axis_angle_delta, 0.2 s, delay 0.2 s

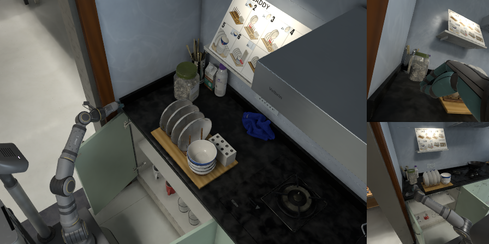R 534 326 940, 65 34 -68, 75 -42 51, 0, tips 12 36 104, 18 44 105, 4 41 105. Base. Camera 34 -867 2323, 39 51 -77, 80 -60 0

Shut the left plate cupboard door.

position: -8.7 5.5 -5.7; rotation: -0.53 0.85 0.01 18.5; thumb: 0.1 0.3 -0.1; index: -0.1 -0.3 -0.1; middle: 0.0 -0.1 0.0
